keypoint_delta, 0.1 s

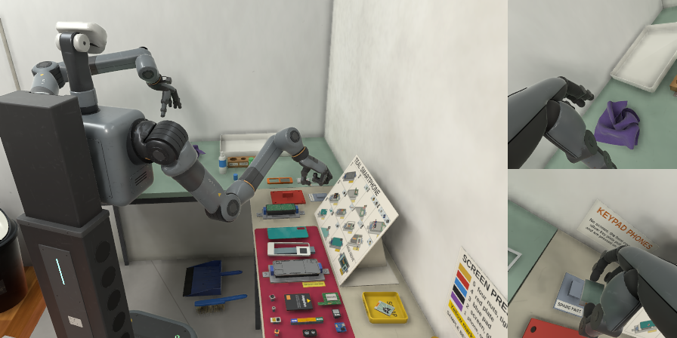R 219 734 1311, 0 100 1, 99 0 -15, 20, tips 17 21 108, 26 71 109, 6 44 64, -13 42 58. L -356 525 1602, 0 100 0, -33 0 -94, 96, tips 17 13 122, 29 -106 123, 6 -107 125, -18 -107 121. Base. Camera 792, -1 45 89, 100 2 0

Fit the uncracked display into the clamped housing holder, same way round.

R466499469512500497483501502t501510497i499490496m500500499r500500499 L500500500500500500500500500 B500500500
